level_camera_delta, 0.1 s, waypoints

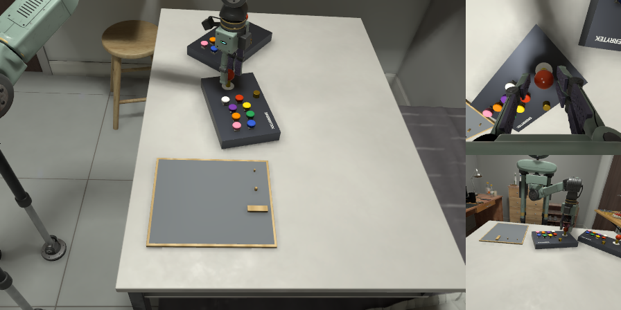R 39 705 898, 0 100 0, 50 0 87, 44. Camera 789, 5 76 65, 100 -7 0

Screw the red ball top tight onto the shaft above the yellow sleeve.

R500500501500503500478
